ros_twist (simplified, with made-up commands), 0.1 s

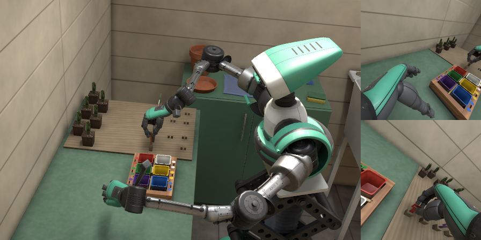R 529 -147 944, 10 -2 -100, 97 -21 10, 1, tips 15 39 125, 24 56 125, 6 55 125, -10 40 66, -21 39 59. L 621 251 983, -34 -61 -72, -87 49 0, 96, tips 15 12 123, 21 -106 124, 4 -106 125, -13 -107 122, -28 -104 102. Base. Camera 632 1388 1964, -12 -84 -52, -99 9 7

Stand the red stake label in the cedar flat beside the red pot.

right_twist: {linear: {x: -0.001, y: 0.002, z: 0.016}, angular: {x: 0.00, y: 0.00, z: 0.00}}
right_gripper: {position: 0.000}
right_thumb: {thumb_x: 0.000, thumb_y: 0.000, thumb_z: 0.000}
right_index: {index_x: 0.000, index_y: -0.012, index_z: 0.000}
right_middle: {middle_x: 0.010, middle_y: 0.039, middle_z: 0.001}
right_ring: {ring_x: 0.000, ring_y: 0.000, ring_z: 0.000}
right_little: {little_x: 0.000, little_y: 0.000, little_z: 0.000}
left_twist: {linear: {x: 0.000, y: 0.000, z: 0.000}, angular: {x: 0.00, y: 0.00, z: 0.00}}
left_gripper: {position: 0.096}
left_thumb: {thumb_x: 0.000, thumb_y: 0.000, thumb_z: 0.000}
left_index: {index_x: 0.000, index_y: 0.000, index_z: 0.000}
left_middle: {middle_x: 0.000, middle_y: 0.000, middle_z: 0.000}
left_ring: {ring_x: 0.000, ring_y: 0.000, ring_z: 0.000}
left_little: {little_x: 0.000, little_y: 0.000, little_z: 0.000}
cmd_vel: {linear: {x: 0.000, y: 0.000}, angular: {z: 0.00}}
